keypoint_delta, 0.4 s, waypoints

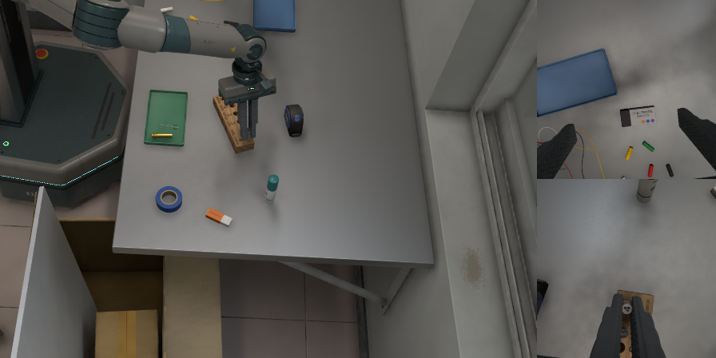R 111 1486 1105, 10 97 -24, -93 0 -38, 11. L 122 1305 1483, 0 100 0, -12 0 -99, 128. Camera 1538, 9 83 55, 99 -11 0

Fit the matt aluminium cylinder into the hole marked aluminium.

R500504500490500497509500505 L500500500
